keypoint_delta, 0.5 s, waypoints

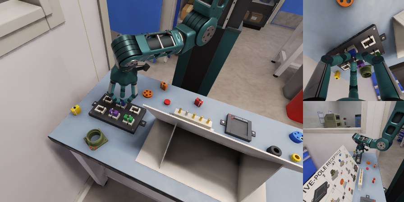R -78 473 397, -11 99 -13, 9 -12 -99, 17, tips 0 -17 151, 14 8 152, -16 9 152. Base. Camera 547, 6 77 63, 100 -7 0

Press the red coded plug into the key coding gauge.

R607456475448489542525510512t500486501i514508501m489507501 B500500500
